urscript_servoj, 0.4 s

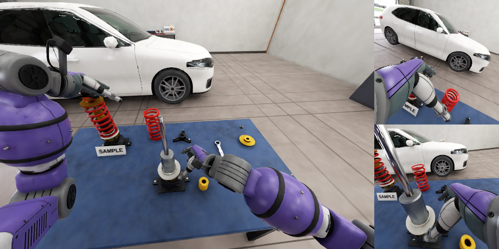R joints 69 31 -65 122 23 -61 87, 445 80 844, -6 63 -78, 100 9 -1, 65, tips 15 -7 124, 15 102 125, 6 43 75, -10 41 66. L joints 61 32 17 128 27 -107 71, 528 342 1070, 58 -41 -70, -57 -82 0, 96, tips 15 12 123, 21 -106 124, 4 -106 125, -13 -107 122. Torso joints 377. Base. Camera 186 15 1266, 75 14 -65, 18 -98 0
servoj([1.2076, 0.5415, -1.1396, 2.1265, 0.4099, -1.0642, 1.5221]) # right
rq_move(84) # right
set_thumb([0.015, -0.007, 0.124]) # right
set_index([0.015, 0.102, 0.125]) # right
set_middle([0.006, 0.043, 0.075]) # right
set_ring([-0.010, 0.041, 0.066]) # right
servoj([1.0678, 0.5616, 0.2903, 2.2415, 0.4750, -1.8736, 1.2452]) # left
rq_move(0) # left
set_thumb([0.015, 0.012, 0.123]) # left
set_index([0.021, -0.106, 0.124]) # left
set_middle([0.004, -0.106, 0.125]) # left
set_ring([-0.013, -0.107, 0.122]) # left
set_torso([0.377])
set_base([0.000, 0.000, 0.0000])

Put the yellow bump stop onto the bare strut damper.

servoj([1.1481, 0.7884, -1.1015, 2.1871, 0.4906, -0.9262, 1.4278]) # right
rq_move(140) # right
set_thumb([0.015, 0.008, 0.124]) # right
set_index([0.015, 0.087, 0.126]) # right
set_ring([-0.010, 0.041, 0.065]) # right
servoj([1.0668, 0.5615, 0.2896, 2.2416, 0.4738, -1.8734, 1.2454]) # left
set_base([0.000, 0.000, -0.0004])
